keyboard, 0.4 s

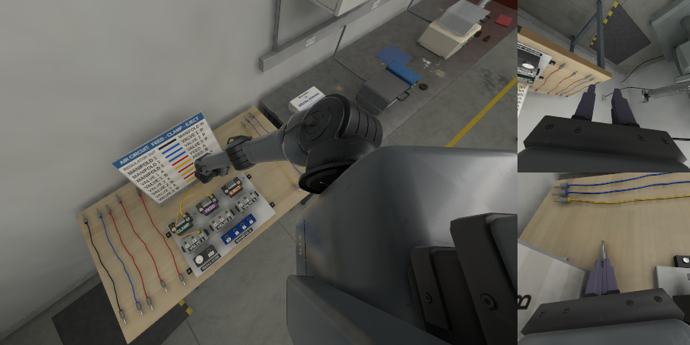R -160 944 461, 46 63 62, 80 0 -60, 3. L -156 749 -327, -68 73 5, -24 -16 -96, 31. Base. Head -87 67. Camera 965, 0 92 39, 100 0 0

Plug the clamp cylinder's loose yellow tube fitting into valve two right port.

R> z30
